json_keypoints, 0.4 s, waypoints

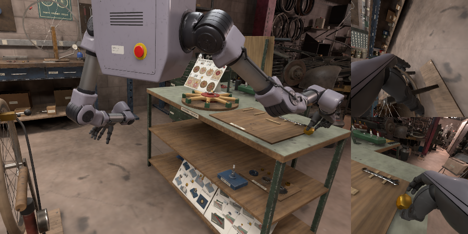R 616 -577 846, 19 34 -92, 89 -46 2, 52, tips 15 13 125, 23 80 125, 5 80 125, -11 40 66, -27 37 60. L 188 445 667, -52 1 -85, -22 -97 12, 96, tips 15 12 123, 26 -105 124, 5 -106 125, -16 -106 122, -40 -102 103. Base. Camera -624 -470 1232, 83 45 -33, 49 -87 4
{"right": {"points": [593.2, -617.5, 957.0, 584.4, -560.5, 845.9, 648.0, -593.5, 847.0], "thumb": [15.0, 13.5, 124.6], "index": [23.5, 79.9, 125.2], "middle": [5.0, 80.3, 125.4], "ring": [-11.3, 40.1, 66.0], "little": [-27.0, 37.5, 59.5]}, "left": {"points": [251.1, 444.0, 769.5, 175.4, 389.1, 674.5, 201.0, 501.4, 660.2], "thumb": [15.0, 12.0, 123.1], "index": [25.9, -105.4, 124.4], "middle": [5.0, -106.2, 125.3], "ring": [-16.1, -106.4, 121.7], "little": [-39.7, -102.0, 103.2]}, "base": [0.0, 0.0, 0.000]}

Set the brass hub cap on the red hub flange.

{"right": {"points": [594.9, -614.2, 942.7, 587.1, -556.9, 831.7, 650.4, -589.8, 833.2], "thumb": [15.2, 13.7, 124.2], "index": [23.5, 79.6, 125.4], "middle": [5.0, 81.2, 125.4], "ring": [-11.3, 40.3, 66.7], "little": [-27.4, 37.8, 59.2]}, "left": {"points": [250.7, 444.5, 770.0, 175.5, 389.4, 674.8, 201.2, 501.5, 660.2]}, "base": [-0.1, -0.1, 0.000]}
